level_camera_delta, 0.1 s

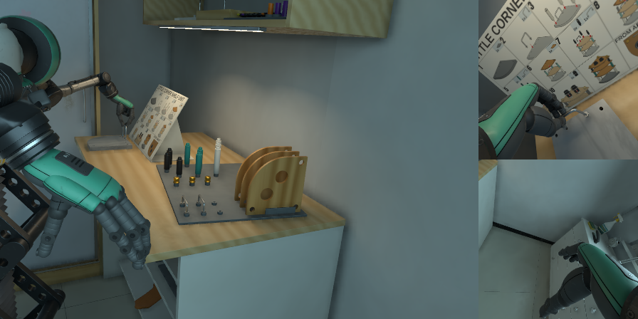R -163 267 445, 0 100 0, 100 0 10, 96, tips 15 -12 123, 21 106 124, 4 106 125, -13 107 122, -28 104 102. L -491 405 1773, -4 100 3, -87 -2 -49, 1, tips 15 -39 124, 24 -54 125, 6 -55 125, -10 -42 56, -22 -42 51. Base. Camera 1303, 2 29 96, 100 -8 0

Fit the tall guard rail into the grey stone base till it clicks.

R500500500 L499508501501500501499t501491497i499506498m500503499r500500500l500500500 B500500500
